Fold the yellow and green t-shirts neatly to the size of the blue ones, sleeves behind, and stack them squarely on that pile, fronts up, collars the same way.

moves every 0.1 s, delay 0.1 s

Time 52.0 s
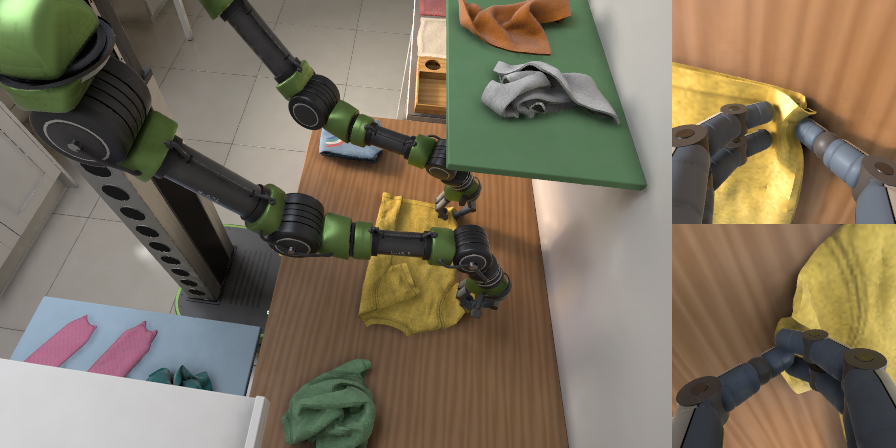C560 R581730330500600500409500542000t500498640i512502644m488507645e479667347 L581738398500600500599500488014t500516645i512485646m488485646e485671437

L493503502t500491497i500505499m500505499
L493503502t500483491i500512495m500512495
L494503501t500477487i500517492m500517492
L496502501t500481490
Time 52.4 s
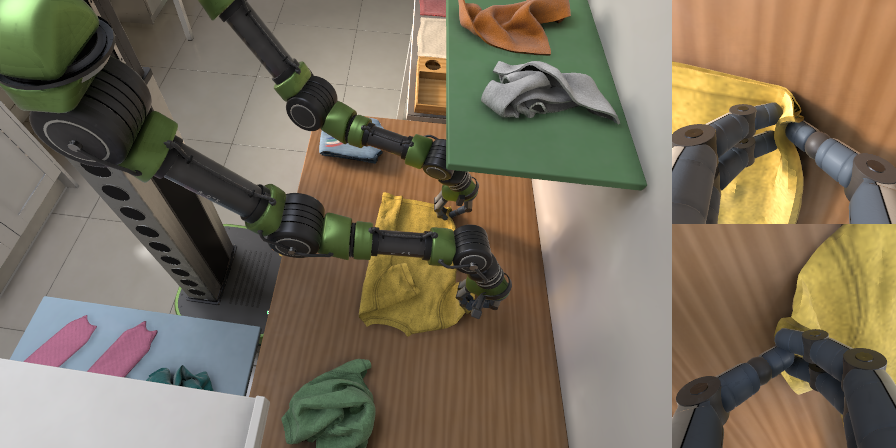C560 R581730329500600500409500542000t500498640i512502644m488507645e479667347 L579738398500600500599500488000t500508643i512491645m488491645e484673437

Li500514494m500514494
L498502501
hold
L498503501
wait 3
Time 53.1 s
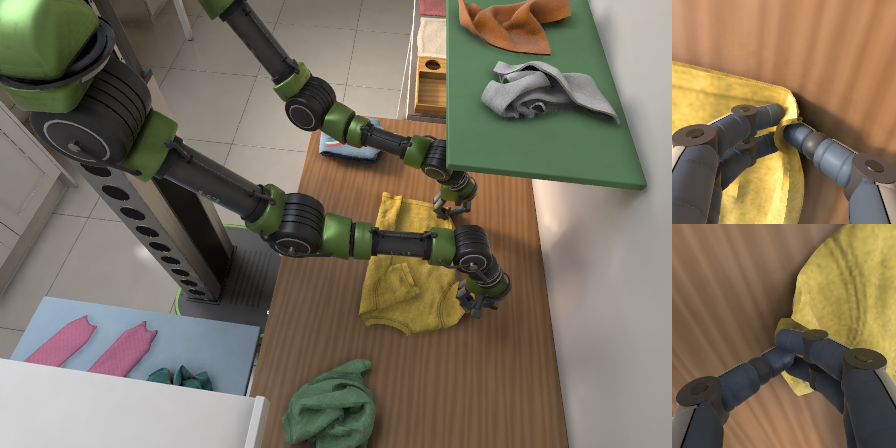C560 R581730330500600500409500542000t500498640i512502644m488507645e479667347 L579738398500600500599500488000t500507643i512492644m488493644e483673438

hold
R498498501
R497497501 L497502501
R496494502500500499500 L497501501500500499500
R494491502500500498500 L497500501
R491488502499500497500 L496499501500500498500
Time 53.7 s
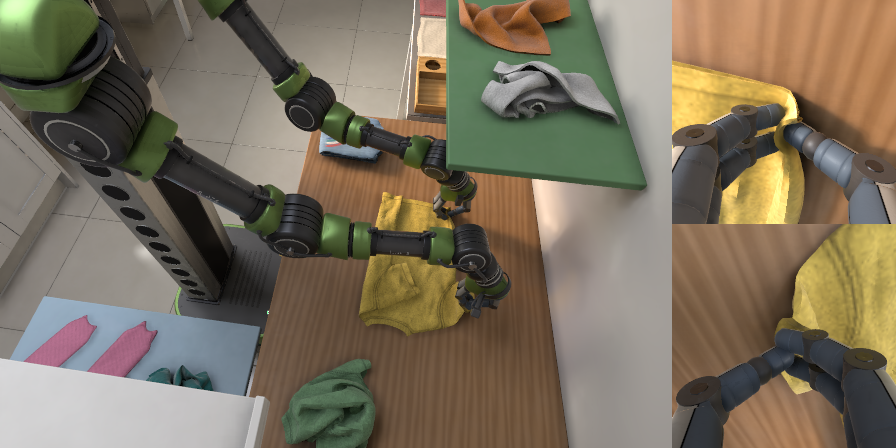C560 R581729330501600500409501542000t500498640i512502644m488507645e479668347 L578738398500600500599500488000t500507643i512492644m488493644e483673438

R488485503499500496500 L496498501499500497500
R485482503499500495500 L495496501499500496500
R483481504499500495500 L495495501499500496500
R481482504499500494500 L496494501499500495500
